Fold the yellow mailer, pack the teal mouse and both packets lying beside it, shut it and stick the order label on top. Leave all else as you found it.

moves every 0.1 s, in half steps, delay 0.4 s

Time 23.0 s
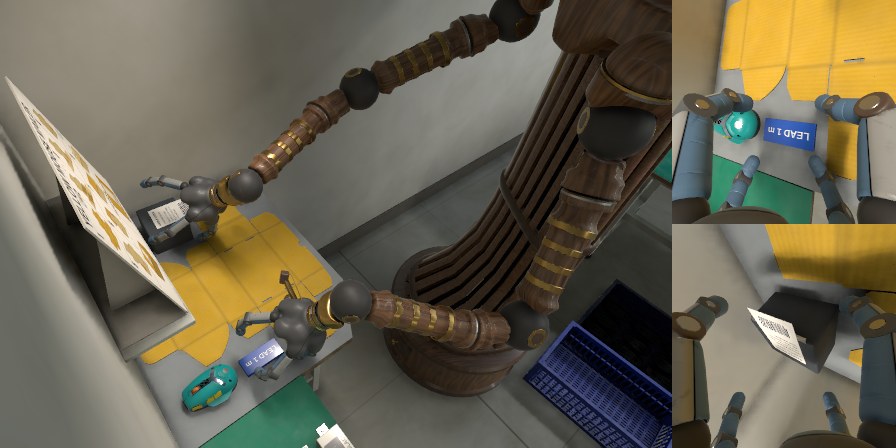C549 R403727453423560522472500404191t500395679i605500679m500605679r395500679e526661513 L474738363439579507512500599116t500568679i568500679m500433679r432500679e617713367

R501496504 L501496502
Ri504501499 Lr496499501
hold
Lr499500500
Ri502500499 Lr498500500
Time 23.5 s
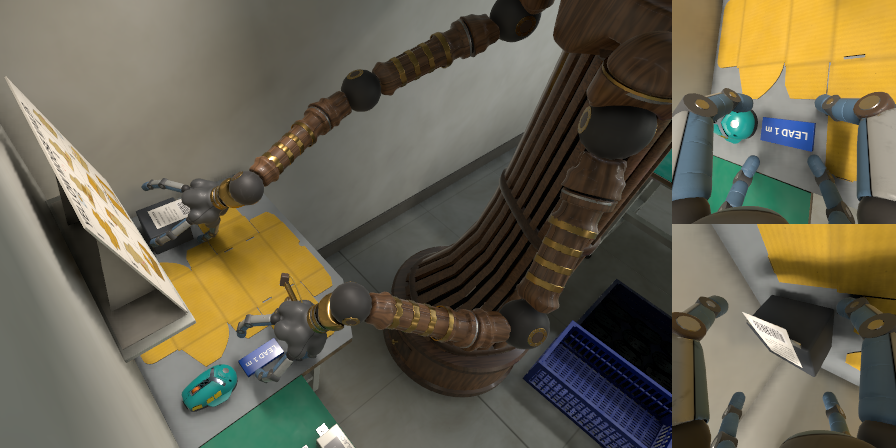C549 R403729452424561522472500404191t500395679i601500680m500605679r395500679e527662511 L475739363439579507511500599116t500568679i568500679m500433679r436500678e617714368

hold
R505498502499498503500i502500499 L504496505
R512498504 L507496508
R519498503 L512496508
R523498499 L516498502
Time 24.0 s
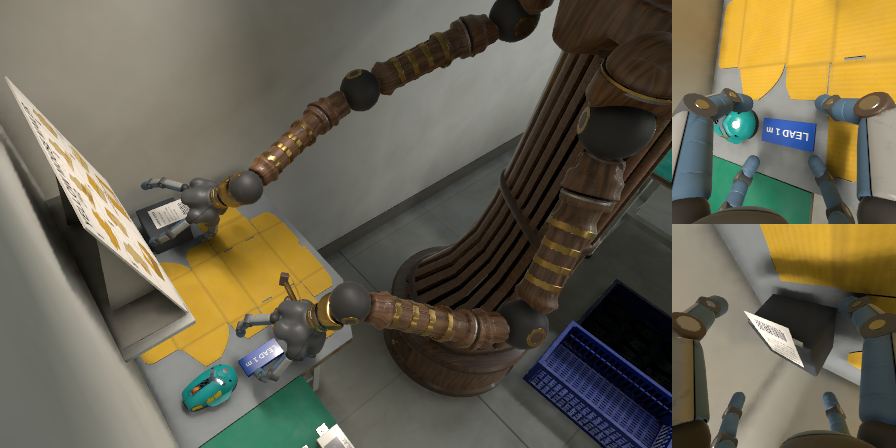C549 R403728453423560522472500404191t500395679i604500679m500605679r395500679e527662512 L474739363439579507512500599116t500568679i568500679m500433679r433500679e617714368

R529498493 L515498488r500501500
R536498483i503500499 L514498469r500501500
R541498484 L511498463r501500500
R541500490i505500499 L510496466r500499500
R541500501i506500498 L508496477e502490482
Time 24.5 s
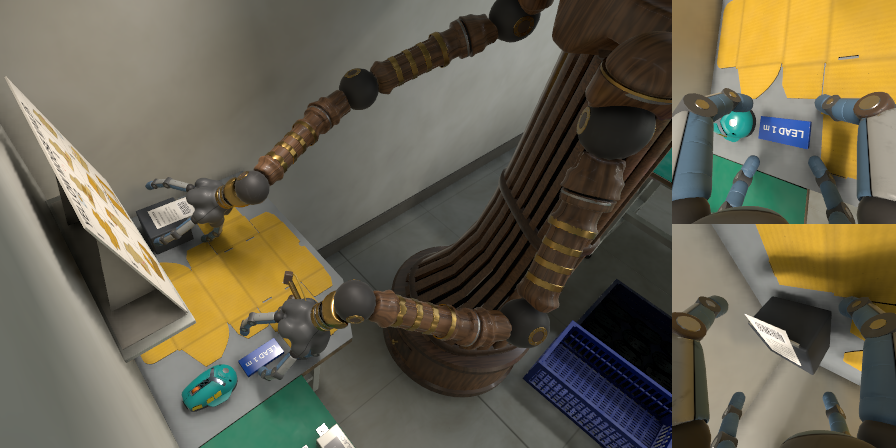C549 R407728452423560521473499404191t500395679i603500679m500605679r395500679e526664516 L477739364439579507512500599116t500568679i568500679m500433679r432500679e619715369

R544500513i507500498 L506498489e501492487
R544500519 L505498496500500500500
R543502522i507500498 L504498500
R543502522e502512532 L506498498
R543502522i507499498 L506498498
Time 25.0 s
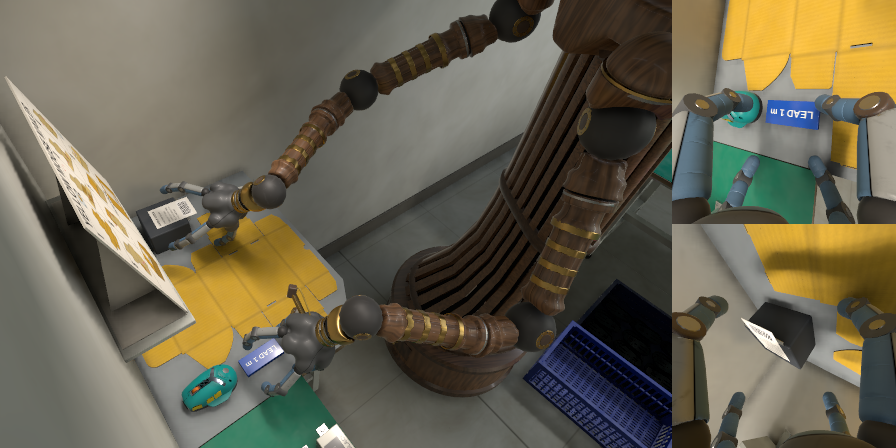C549 R419728450423560521473499404191t500395679i602500679m500605679r395500679e527669524 L479739355439579507512500599116t500568679i568500679m500433679r433500679e621714366

R543502522i508498498 L504498499
R542502520 L504498500
R544502519i508498497
R544502519i508498497 L503498501
R544502519i509498497
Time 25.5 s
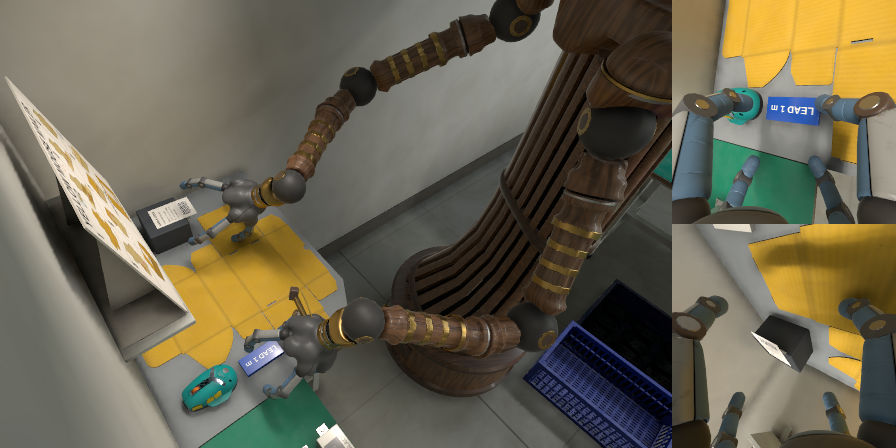C549 R430728455422560521474499404191t500395679i603501679m500605679r395500679e528673535 L480739354439579507512500599116t500568679i568500679m500433679r432500679e622714366

R544502519i509498497e505510524 L502496499
R538504515
R524502512i509498497
R514502507
R507504506
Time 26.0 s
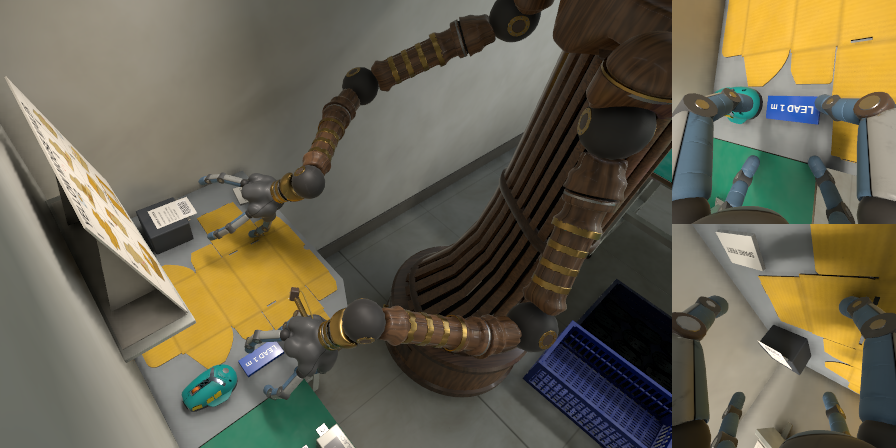C549 R440728459423560521474499404191t500395679i604500679m500605679r395500679e530677542 L480739354439579507512500599116t500568679i568500679m500433679r432500679e622714366

hold
hold
Ri510498497
hold
hold
Ri511498496 L501498504
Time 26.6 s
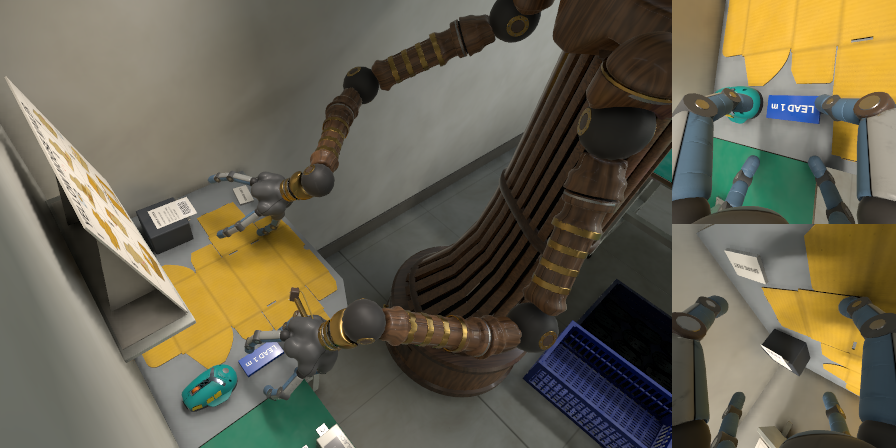C549 R445728460423560521473499404191t500395679i604500679m500605679r395500679e530678545 L480739354439579507512500599116t500568679i568500679m500433679r432500679e622714366

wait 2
Ri512498496
hold
R501498504 L501496502
R496482501 L501490502
R487466499i511498496 L501484504
R459470495499500496500i501500499 L498484512
R433488488497500493500i493501502 L493486520500502500500
R420500482497500493500i491502503e483464446 L491492525
R417502481497500493500i493501503e485462439 L489496526
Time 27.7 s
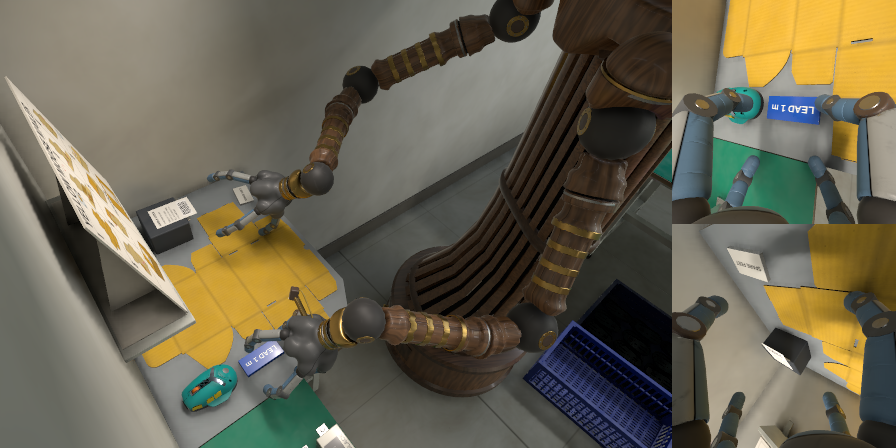C549 R443724460423560521473499404191t500395679i614498676m500605679r395500679e529677545 L480737354439579507512500599116t500568679i568500679m500433679r432500679e621714366

R416502484497500493500e488462432 L489498526
R416502484497500493500e491460424 L492500523
R422500483497498493500 L496504517
R430502485495498493500 L498506512
R446510493 L500506506500502500500
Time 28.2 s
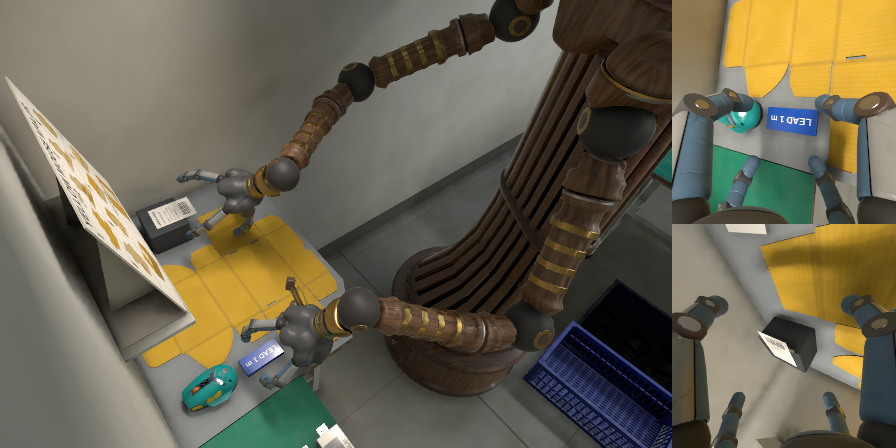C549 R422724455428566521472500404191t500395679i606500679m500605679r395500679e525667531 L477736360439579508512500599116t500568679i568500679m500433679r432500679e619713366

R465520499497500499500 L501506504
R484524502 L503504501
R496520501 L503504501
R501512504
L501500504
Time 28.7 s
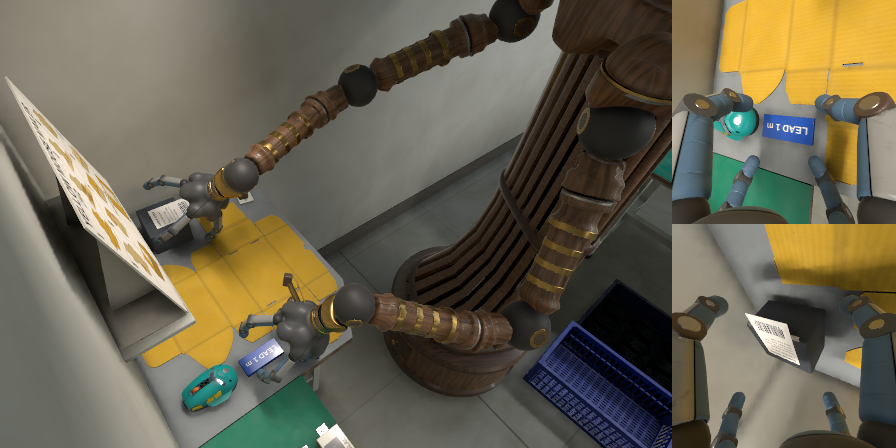C549 R406727452432570520472500404191t500395679i605500679m500605679r395500679e525660514 L476738362439579508513500599116t500568679i568500679m500433679r432500679e618714367

Ri501501499
hold
Ri502501499
R506500504 L504500505
R512500504 L509500507r500501500
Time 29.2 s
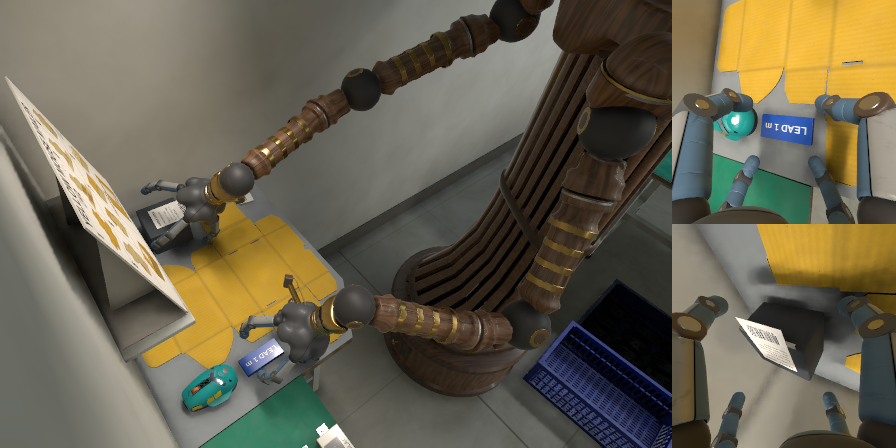C549 R404731452432571519472499404190t500395679i603499679m500605679r395500679e527659508 L476739362439579508513500599116t500568679i568500679m500433679r433500679e618714368

R520500503i503501499 L511500506r499501500
R524500501 L510500505
R523500499i505500499 L507498497r497501501
R523500498 L504498488
R525500499i507500498 L502498482r496501501
R529500502 L502500482r496499500e499490486
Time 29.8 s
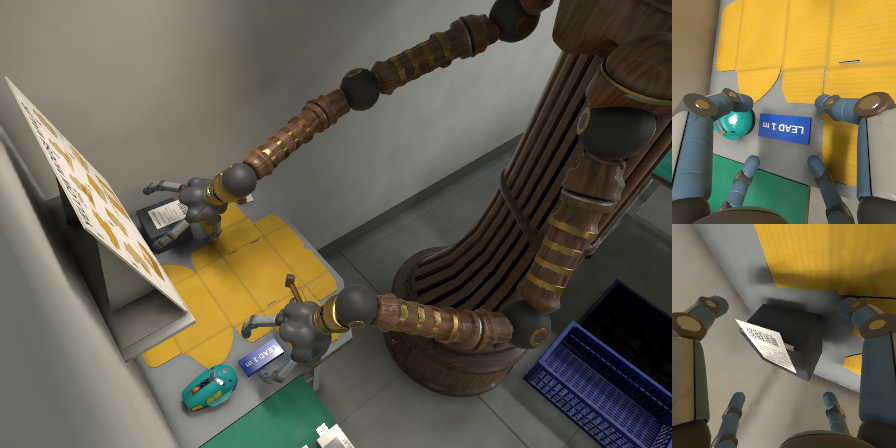C549 R406731452432570519472499404190t500395679i602501679m500605679r395500679e526661513 L478739363439579508513500599116t500568679i568500679m500433679r434500679e620715369

R533502506i508500497 L501500487
R537502511i509500497 L503498492r495497500
R539502517i510499497e499514535 L505498496r495497500
R542502518i511498497 L505500496
R542502518i512497496 L505500496r495498501
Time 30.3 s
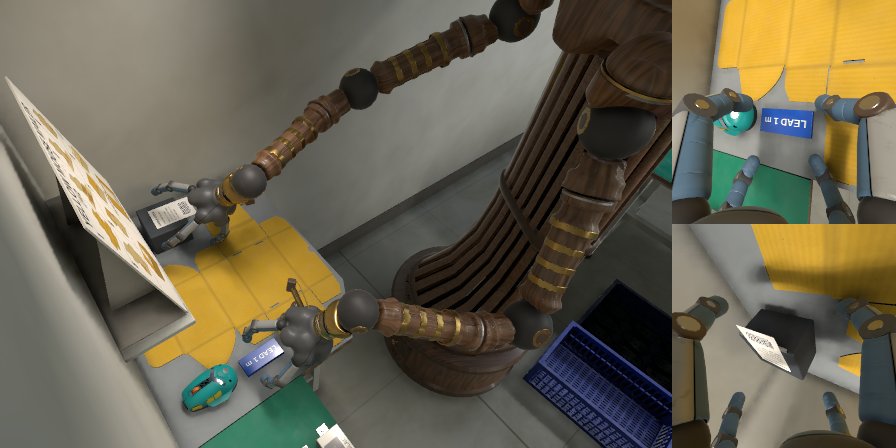C549 R412731451431570520472499404190t500395679i601501680m500605679r395500679e526664517 L478739360439579508513500599116t500568679i568500679m500433679r434502679e620714367

R541504516i513497496 L505500496
R539504517i513497496 L505500496r494499501
R541504516i512497496 L504500499
R543504515i513496495 L504500499
R541504516i513497495 Lr493498500
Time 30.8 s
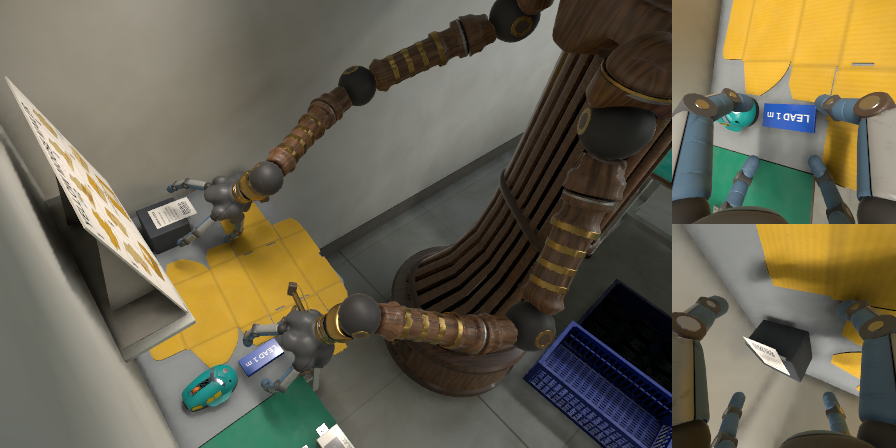C549 R421730454431570519472498404190t500395679i601502680m500605679r395500679e526669529 L479739357439579508513500599116t500568679i568500679m500433679r434500678e620714367

R540504514e504510522 L502500499
R542504514 L502500499
R542504514i512498496 L502500499r493499501
R542504514 L502500499r493499501
R533504513 L502500499r492499501
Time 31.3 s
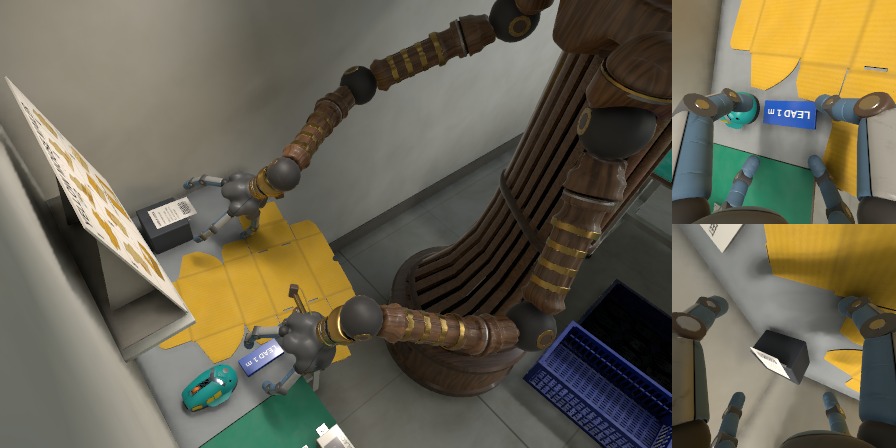C549 R431730458431570519472498404190t500395679i604500679m500605679r395500679e528674537 L480739356439579508513500599116t500568679i568500679m500433679r434500679e621714366

R523506508
Ri511498496
hold
R505504502502498499500i512498495
hold
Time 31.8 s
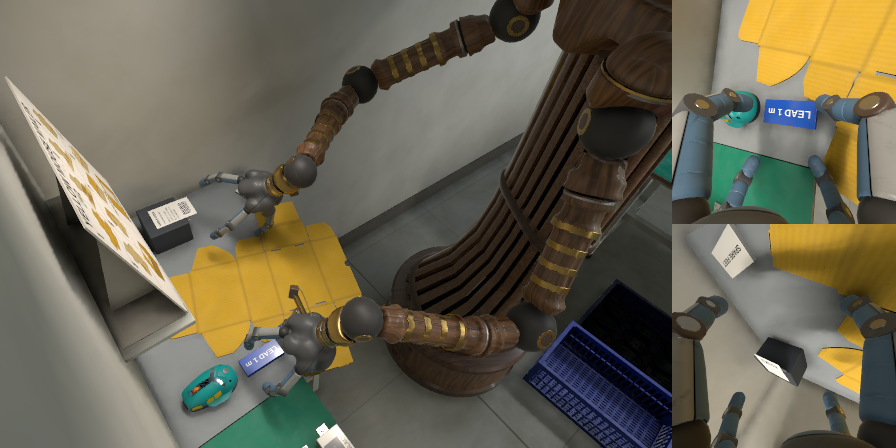C549 R441730461431570519472498404191t500395679i605500679m500605679r395500679e529677544 L480739356439579508513500599116t500568679i568500679m500433679r433500679e621714366

Ri512498495
R503498503t500504500i502499498m500497500r503500500 L503496501t500497500i497500500m500503500r500499500
R505480502t500509500i493500500m500491500r509500500 L503476501t500491500i491500500m500509500r508500500
R509460501t500512500i486500501m500489500r512500500 L498458507503502501500t500488500i488500500m500512500r512500500
R524448501497498503500t500509500i485501502m500489500r511500500 L486458525510510498500t500488500i488500500m500512500r512500500
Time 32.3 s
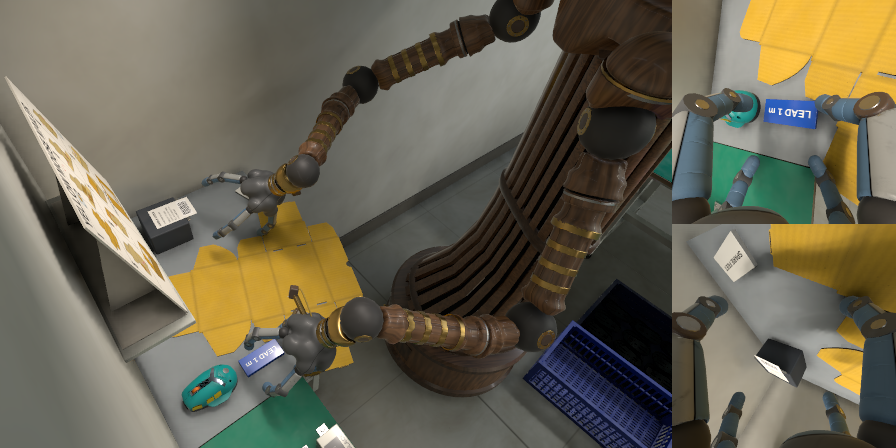C549 R442730461431570519472499404191t500395679i605500679m500605679r395500679e530678545 L480739356439579508513500599116t500568679i568500679m500433679r433500679e621714366

R547454499490498506500t500506500i493500501m500496500r504500500e502502527 L476470542517516495500t500487500i488500500m500512500r512500500e457462463
R569474496484498508500t500504500i496500500m500496500r504500500e517522536 L469488553522522491500t500488500i487500500m500512500r513500500
R588494495480496510500t500497501i493500501m500493501r507500501e531542541 L466500556524524490500t500496499i494500499m500506499r506500499
R602502492477496513500t500509502i476500501m500476501r525500501e541554544 L464504557525524492500t500486496i480500494m500520494r520500494
R608504492475496514500t500501500i499500500m500499500r501500500e547558542 L466502556525524492500t500498500i497500500m500503500r503500500
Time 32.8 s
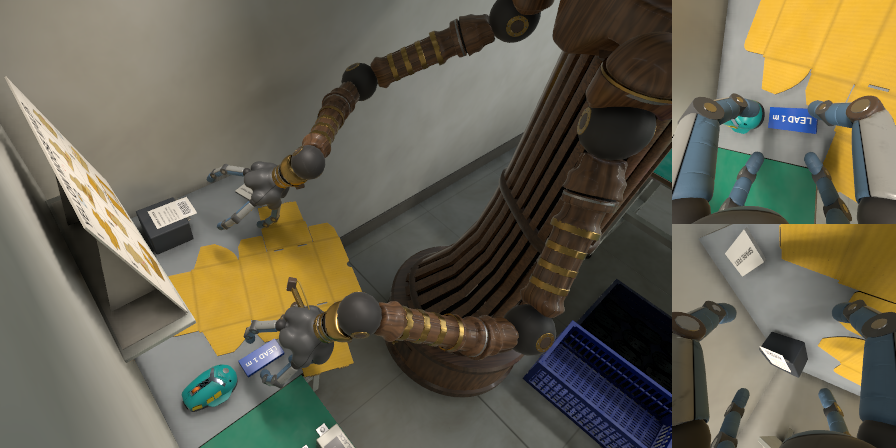C549 R447721461430569516473495404165t500408679i592500679m500592679r408500679e529677549 L477732360442579518519492598087t500553679i554500679m500446679r445500679e616709361

R610506491475496514500t500508500i493500500m500493500r506500500e551558538 L466502556527524492500t500492498i490500497m500510497r510500497
R610506491475496514500t500497499i512500499m500512499r487500499e554556534 L464504557527524492500t500505502i506500503m500494503r495500503
R610506491475494514500t500497499i508500499m500508499e556554532 L464506557525524492500
R610504491475494514500e554548528 L464508557525524492500i506500502
R610504491475496514500e553544524 L467512558523522493500
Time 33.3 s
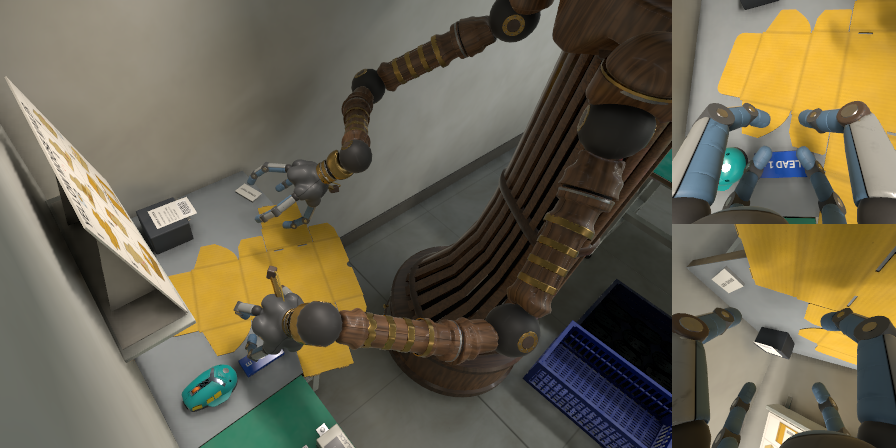C549 R474720458422562498479472406150t500413680i582500680m500582680r418500680e541691562 L467733376456576548539468586062t500541678i540500677m500460677r459500677e600699357

R610506489475496514500e551538521 L472520554519518495500
R611506488475494514500e547534520 L480534542510510498500m500499500
R605512489475494514500e541528516 L490540530
R588540489479496513500e535522512 L497534520500500500500
R563566490485498510500e529516508 L498522512
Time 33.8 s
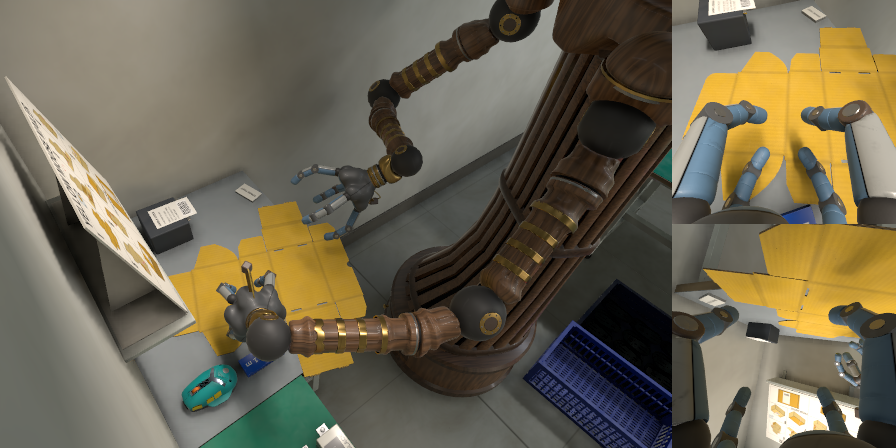C549 R503721454415549481489448415160t500410679i589500679m500590679r410500679e556703570 L458736392475565572552447567069t500545679i544500679m500456679r456500679e579688362

R525586492491498506500 L500512506r499500500
R491588493
R461562489 Lm498497501r496498501
R449530486 Lm497496501
R450508488 Lm497495502r495496502
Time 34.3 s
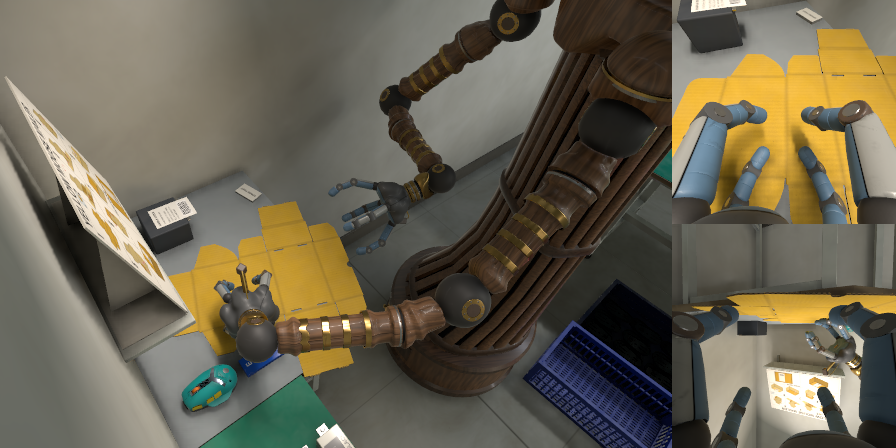C549 R522734451411536471498434425160t500410679i590500679m500590679r410500679e565709573 L457743397476564573553446565067t500545679i544500679m502458678r458502678e575688366

R460498490 Lm496494502r494496502
R476494494 Lm496493502r494495502
Lm496493502r493495502
Lm496492503r493494502
Lm496492503r493494502
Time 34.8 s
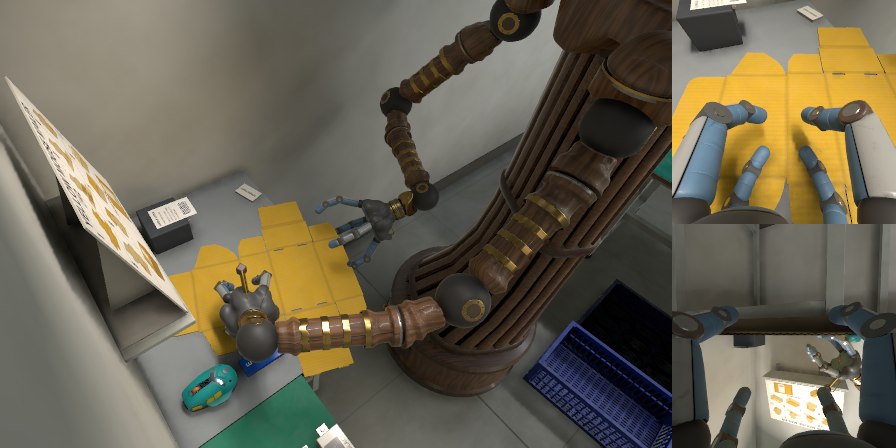C549 R511742447411536471498434425160t500410679i590500679m500590679r410500679e564709571 L456743397476564573553446565067t500545679i544500679m502459678r458502678e576688366

Lm496491503r492494502
Lm496491503
Lr492494502
R499500503 Lm496490503
hold
Lr492494503
Lm496489503r492493503
Lr491493503
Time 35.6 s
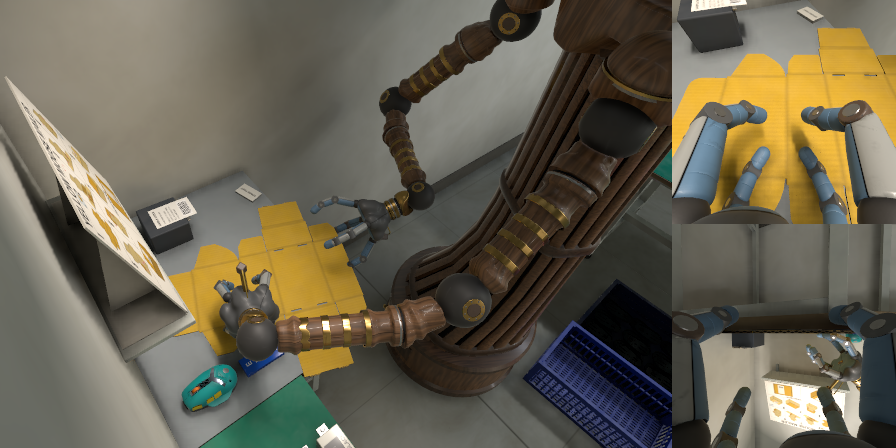C549 R510742447412536471498434425160t500410679i590500679m500590679r410500679e563709571 L456743397476564573553446565068t500545679i544500679m500457678r457501678e576688366

R498480501501500497500
R496450500502500493500
R488422496502500488500e476486492 Lm496489502
R478406494505500485500t500501500e467482481 Lm496488502
R470400488506500483500e460478470 Lr490493502
R458402486506500483500e455472462 Lm496488503
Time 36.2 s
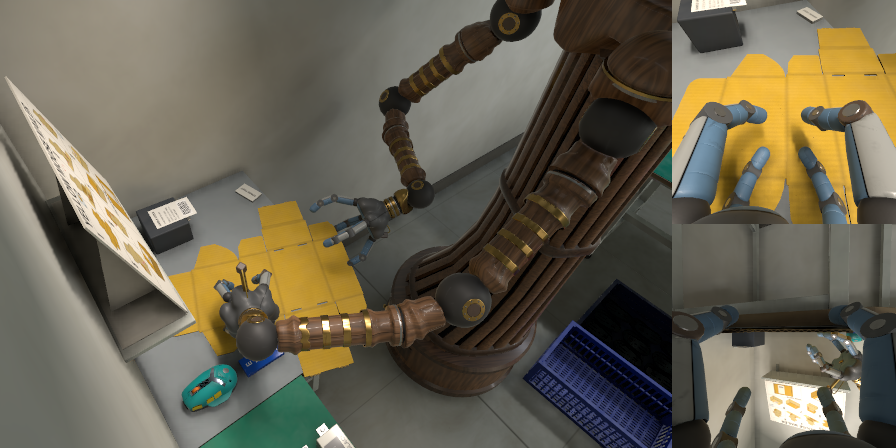C549 R509737447412539471496435424161t500410679i590500679m500590679r410500679e562708571 L456743397476564573553446565069t500545679i544500679m500457679r456500679e575688366

R447408485506500483500e448464456
R437414482506500483500e442456452 Lr488493503
R428422477504500483500i498502500e438446451
R421432475504500483500e439440453
R416442473504500483500e441436454 Lr487492503
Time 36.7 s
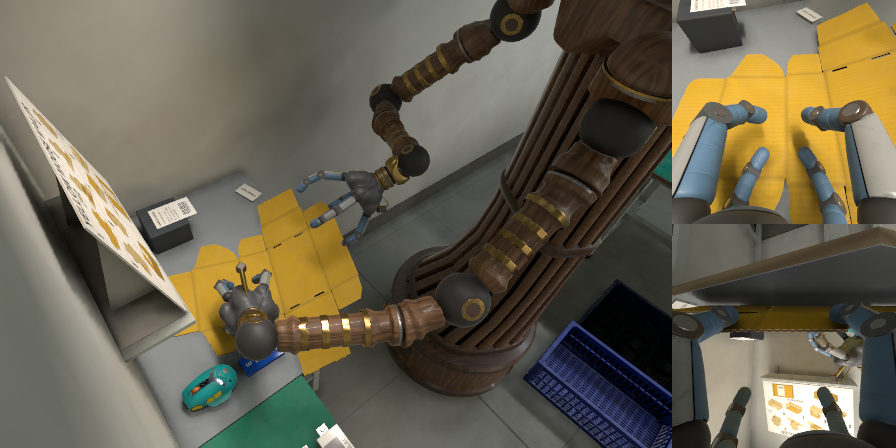C549 R501715444419552473487440421160t500410679i591499679m500590679r410500679e554703565 L457742397477564573553446565070t500545679i544500679m500455679r457501678e575688366

R409452471504500483500i498502500e447436454
R405462471505500485500e455436456 Lr487492503
R405472471503500486500i498503500e461438455 Lr486492503
R412482472502500488500
R425490478501500491500
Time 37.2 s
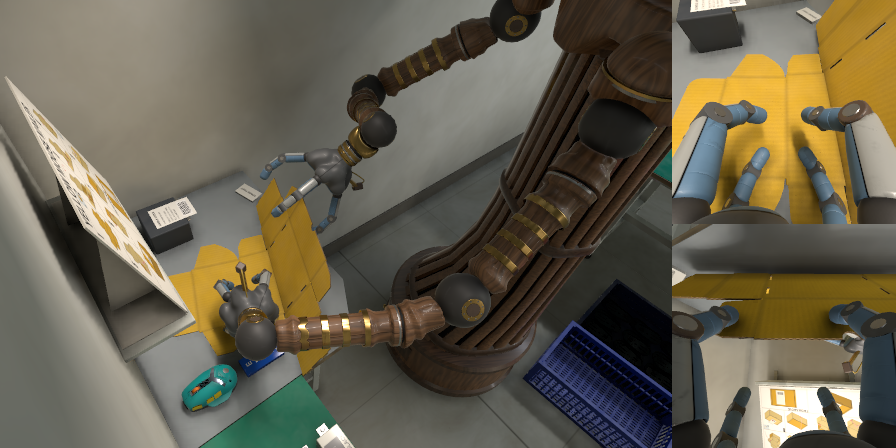C549 R477696436431568477476449418160t500410679i590499679m500590679r410500679e534685549 L456742397476564573553446565070t500545679i544500679m500455679r457500678e575688366

R450494488500500496500 Lm497488502
L503512503500500500500
R516502509498500505500i499500500 Lm498488503
R551504521497500508500
R576510528495500510500e522542541 Lm498487503
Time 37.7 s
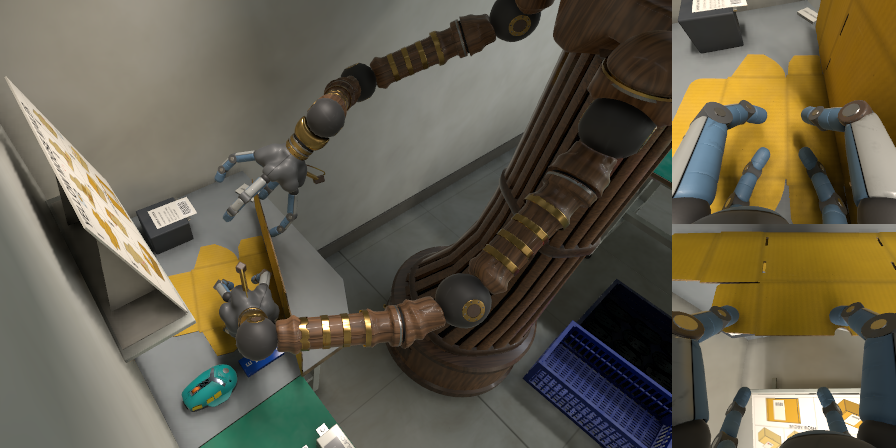C549 R457692429438576480470454416160t500410679i590501679m500590679r410500679e527672539 L456742397476564573553446565069t500545679i544500679m499456679r455500679e576688366

R590518533496500512500e528550545 Lr487492503
R597528533495500515500e539560545
R597536533496500517500i500499501e547564544
R592548532496502517500e553564541 L508498499m499487503
R587558530496502517500e557564542 L517478495
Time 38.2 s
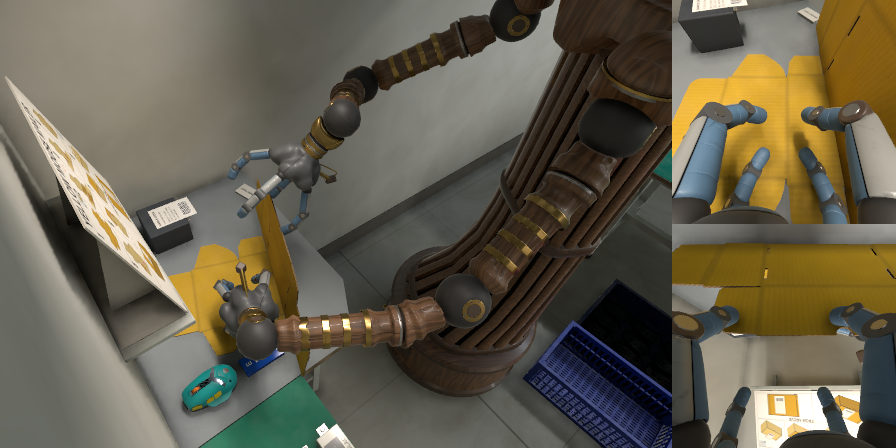C549 R471693434433571477475450417160t500410679i589501679m500590679r410500679e531680546 L456742397476564573553446565070t500545679i544500679m499456679r455500679e576688366

R580568529496502517500e563562544 L530450495
R577576526494500517500e565558545 L544422498m500503499r495497500
R569582522494500517500i500500499e563550544 L561418508m501510498r508505498
R557588520496500517500e557540540 L578432517m502511498r511507497
R545596517496500517500e550528534 L587462524r510507498
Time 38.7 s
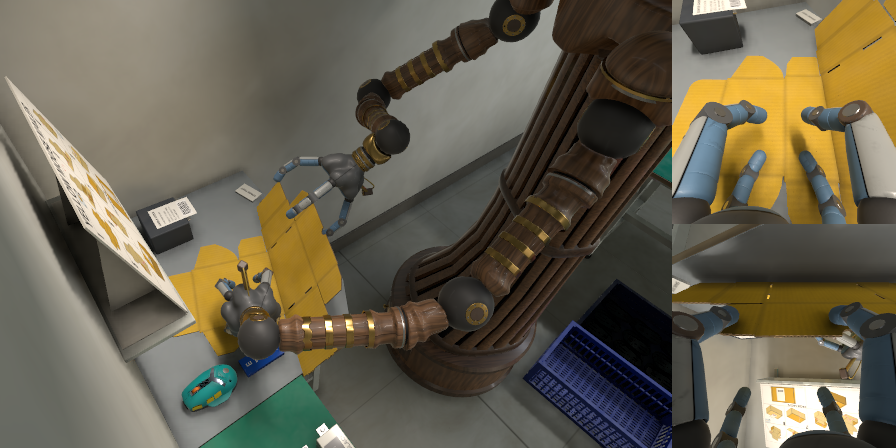C549 R492705441424560474482443420160t500410679i590500679m500590679r410500679e543694556 L458739396476564573553446566081t500545679i544500679m499445681r446493681e577689364

R533602513494500517500i501500500e541522529 L591492529
R523594508495500515500e531518518 L582518528
R516576507496500512500e520514507 L568538525
R509548505497500508500e512506502 L544548519
R505520502499500503500 L523554515
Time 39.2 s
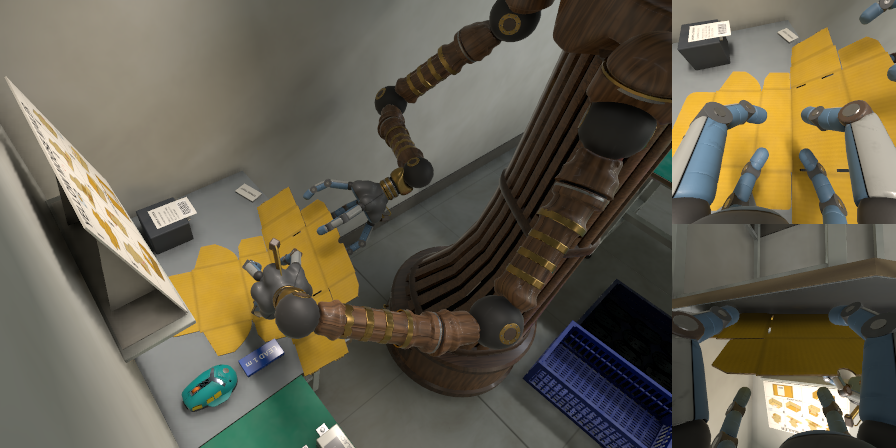C549 R507728446415544472493437423160t500410679i589500679m500590679r410500679e559707568 L477724399475565572553447566071t500545679i544500679m500454679r453499679e594698360

L511554511
R501500502 L507552508
L503540507
L502528510
L502516510
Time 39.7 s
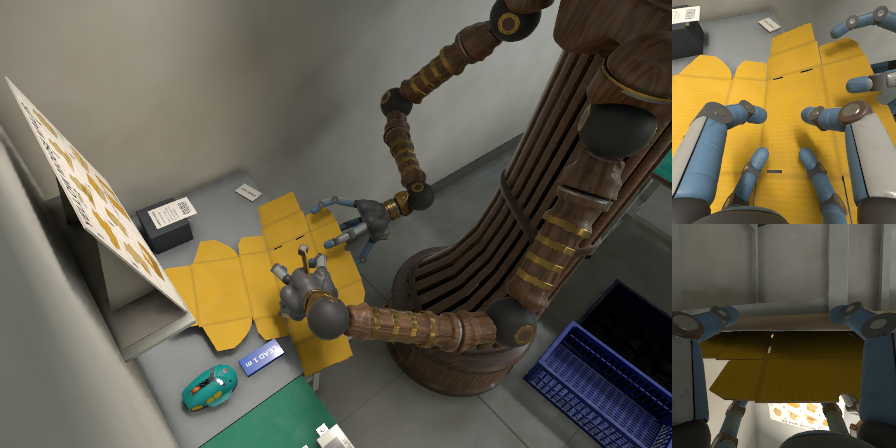C549 R510742447411536471498434425160t500410679i590500679m500590679r410500679e565710571 L490735404475564573553446565071t500545679i544500679m500455679r455500679e608710366

Lm498499500
Lm496497501
L500506506r496497501
Lm495496501r495496502
R496486501502500495500 Lm494495501
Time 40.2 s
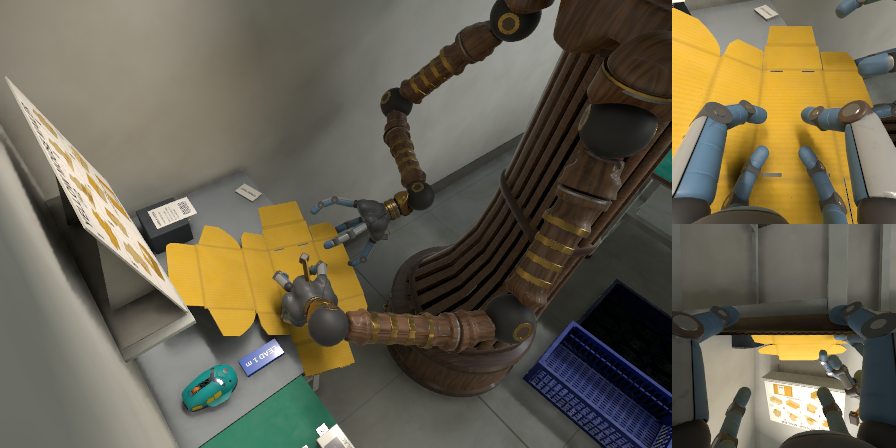C549 R510742447412536471498434425160t500410679i590500679m500590679r410500679e564710571 L490743405476564573553446565068t500545679i544500679m503458678r458502678e609712370

R491470499505500485500 Lr494495502
R484462498508500476500 Lm493494502r493494502
R479462495510500470500 Lm493494502
R476464494511500468500 Lm493493502r492493502
R475470491510500466500i498501500 Lm492493502r491493503
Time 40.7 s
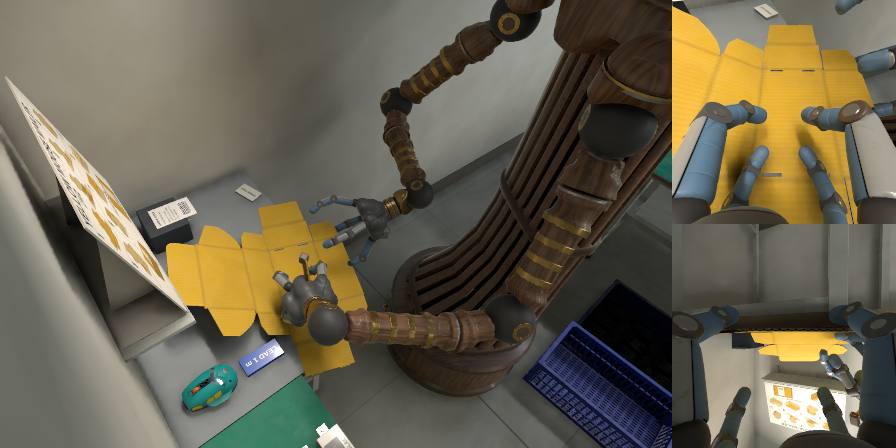C549 R509741447413540471496435424160t500410679i590500679m500590679r410500679e564710571 L490743405476565572553446566068t500545679i544500679m503458678r458502678e609712370

R472474489510500466500 Lr490492503
R468476489510500466500i497503501
R464478491510500466500 Lm491493502r489491504
R463482489510500466500i496505501e448460456 Lr488490504
R461488489510502466500e448456456 Lm491492503r487490504
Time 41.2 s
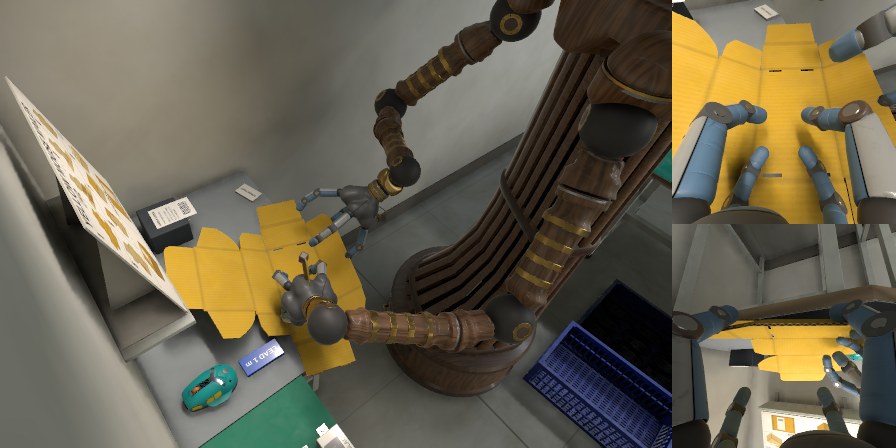C549 R503733445428566477478447418161t500410679i592497679m500590679r410500679e559707565 L490743406476565572553446566069t500545679i544500679m502457678r459503677e609712370

R462494491508502467500i495506500e455458457 Lm490492503r487489504
R468504495508502467500t500501501i494506500 Lr487489503
R475514501508502467500i494507500 Lr487490502
R478522504510502466500i494506500 Lr487490502
R478526509510502466500i494505501 Lm490492502
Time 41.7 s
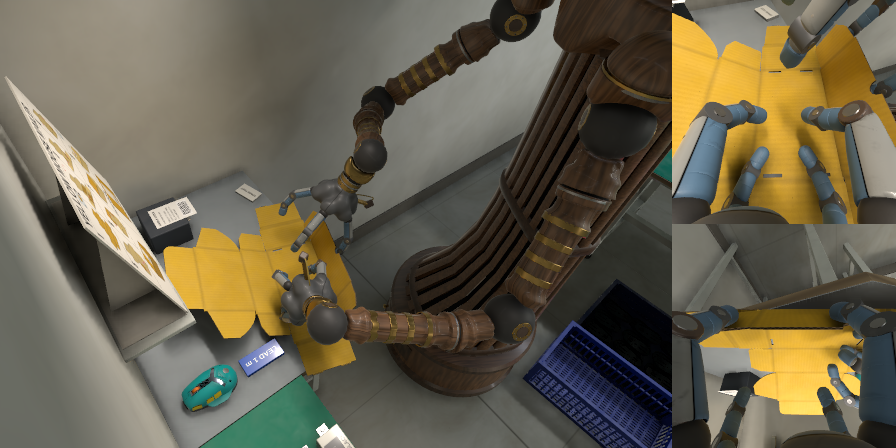C549 R493731442455588486463468413161t500410679i592498679m500590679r410500679e544696550 L490743406476564572553446566069t500545679i544500679m501456679r457501679e609712370

R479532506510502466500i493503501 Lr486490502
R481538505511502468500t500500499i492503501
R486540501510502470500i492502501
R488538503509502475500
R491536504508502482500i494500501 Lr486490502
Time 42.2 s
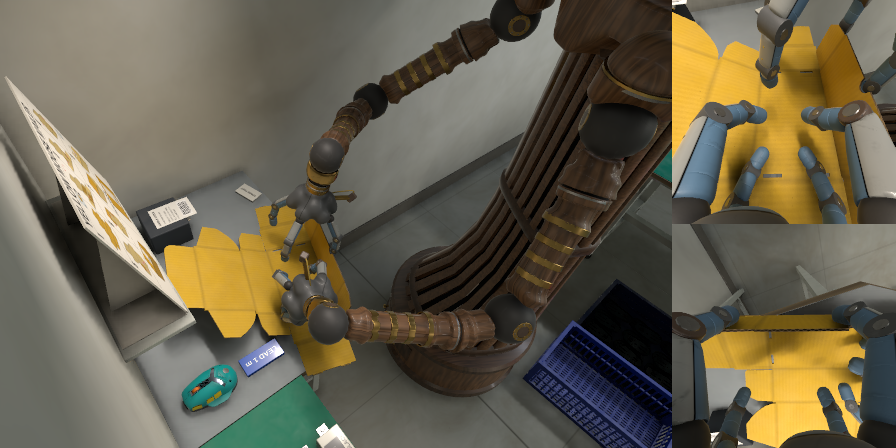C549 R489737442487599495456490411160t500410680i592502678m500590679r410500679e537688540 L490743406475564572553446566070t500545679i544500679m501456679r457500679e609712370

R493532505503502492500 Lm490492501
R496522506i496499501 Lm490491501r485490503
Ri498499501
R499508503i499499501 Lr485490503
Ri500499501
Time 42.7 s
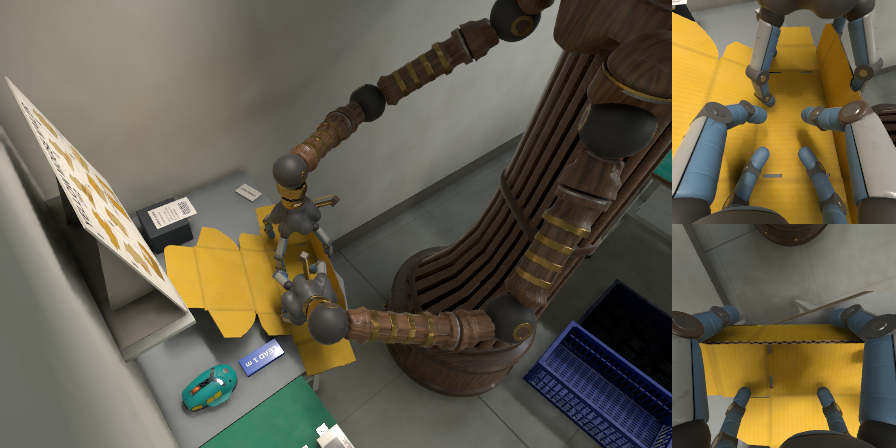C549 R488745442508600502456505410160t500411679i587502679m500590679r410500679e535684530 L490743406475564572553446566070t500545679i544500679m500456679r456500678e609713370

Ri500499500 Li501500500m490491502r484491503
Ri500500501 L507500497t500506500i507500500m490485501r477491502
Ri500501500 L513480489499496498500t500512500i512500500m490477501r469491501
R500506504i500501500 L516464464t500516500i517500500m491470500r462493500
L520456436t500518500i518500500m495468498r462496497e508482465
Ri500501500r498501500 L521450417501500502500t500518500i519500500m503479498r467497494e506472455
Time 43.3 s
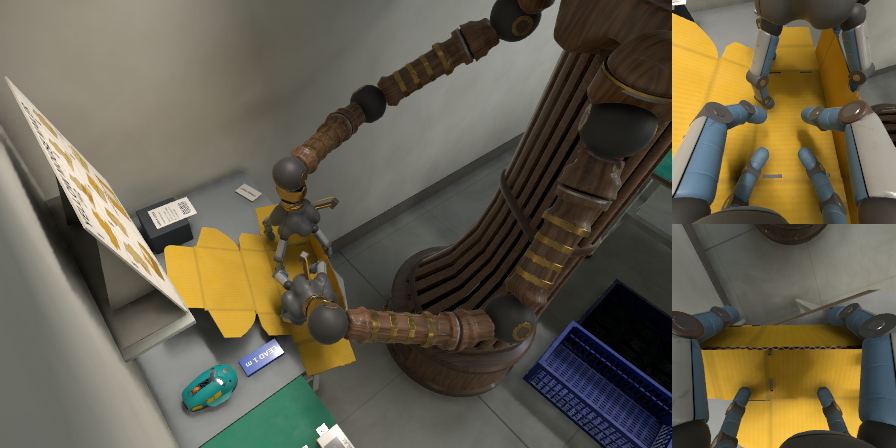C549 R487747442506600502456505410160t500411679i588500679m500590679r411500679e535684530 L490742406476564573553446565071t500545679i545500679m500455679r456499678e609712370

L517448412500502506500t500513500i514500500m509495499r493505498e502470456
L508460428499506513500i509500500m509505501r510508501e499474464
L495478455496512523500t500503500m506507501r517508503
L487488473492514529500r513505502
Ri500502500 L483494483493514531500r507502501
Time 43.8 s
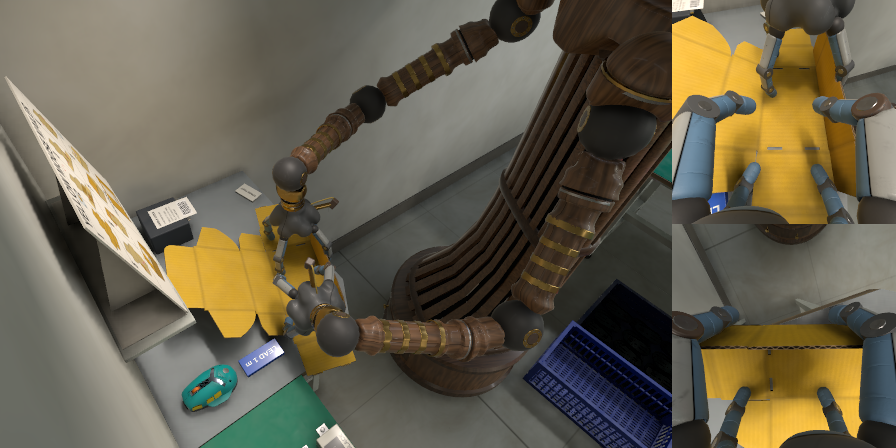C549 R487747442506600502456504410160t500411679i589499679m500590679r411499679e535685530 L494733393474564572552447567128t500567679i566500679m490420678r412491677e612710364

Rr498502500 L481496486494512533500
L484498487494512533500
Rr497502500 L484498487493512531500
Ri499501500 L484498487493514531500
L484498487493514531500
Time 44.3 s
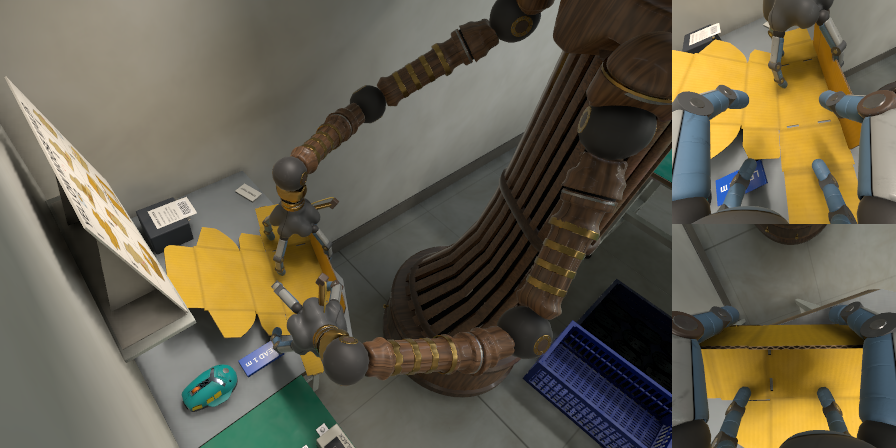C549 R487747442506600502456504410160t500411679i590500679m500590679r411500679e535685531 L492727380468561572568462562131t500575679i574500679m500424679r424500679e612706359

L483498485493512531500
L483496485493512531500
L484496487494512533500e491492493
L482498488494512533500
L483498485493512531500
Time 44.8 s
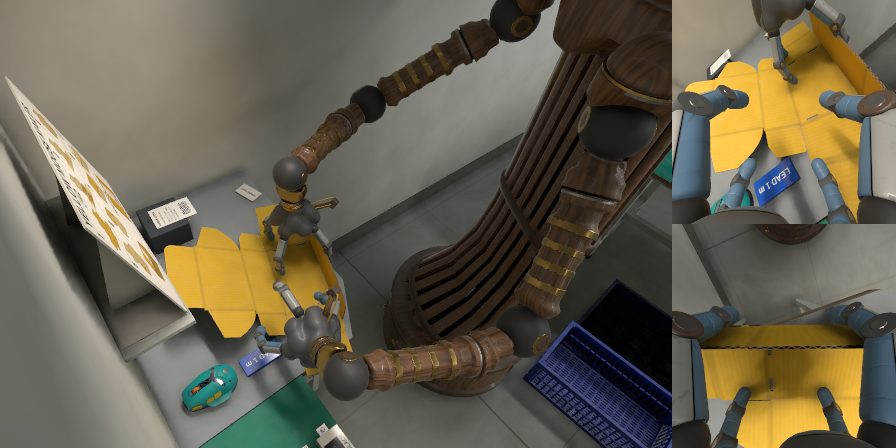C549 R487747442506600502456504410160t500411679i590500679m500590679r410500679e535685531 L486727375459554574585492553131t500575679i574500679m500425679r425500679e611706359

Rm500499499 L481498486493514531500
L483496485493514531500
Ri499501501r497501500 L485498489494512528500
Rm500501500 L487498490496508523500
Rr498500500 L491496495497504514500
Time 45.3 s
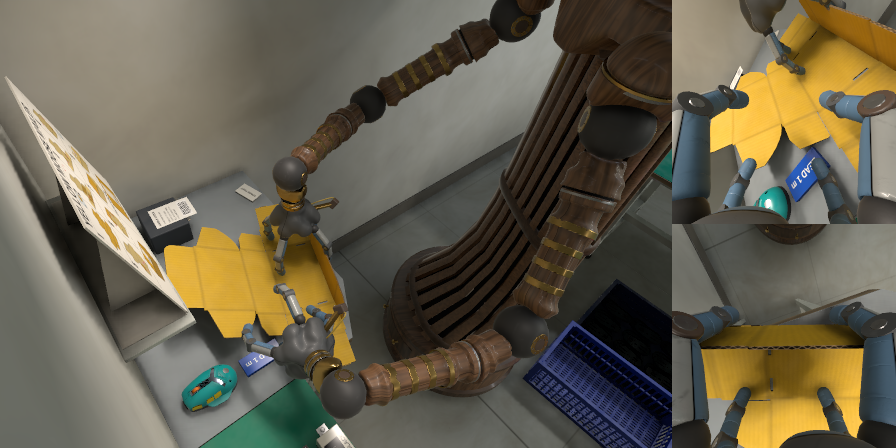C549 R487747442506600502456504410160t500411679i590500679m500590679r410500679e535685531 L481726371454545576589522541131t500575679i574500679m500425679r425500679e608704358

L497496499
hold
Ri498501500 L503498501500500500500
hold
Lt500497500i505500500r495500500
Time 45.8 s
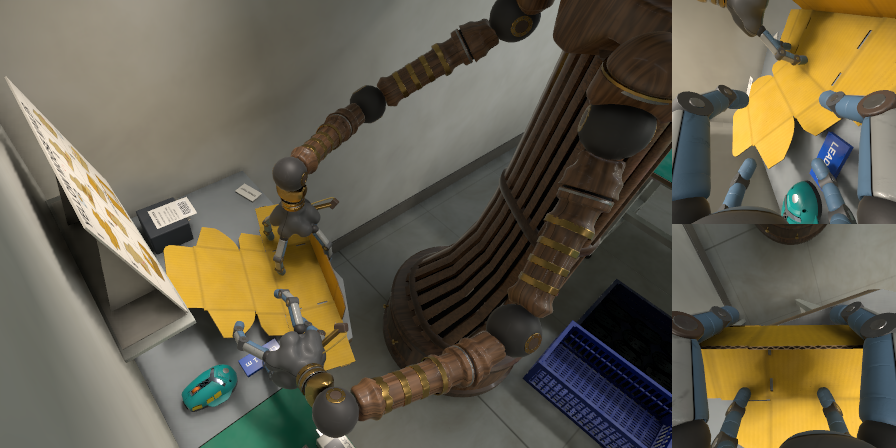C549 R487747442506600502456505410160t500411679i591500679m500590678r410500679e535685531 L477726368452539579585541532131t500575679i574500679m500425679r425500679e605703358

Ri498501500 Lt500485500i514500500m500515500r487500500
Rr499500499 Lr487500500
R500506504501502497500 Li512500500m500513500r489500500
Li509500500m500506500r493500500
Li508500500
Rr499500501 Li507500500
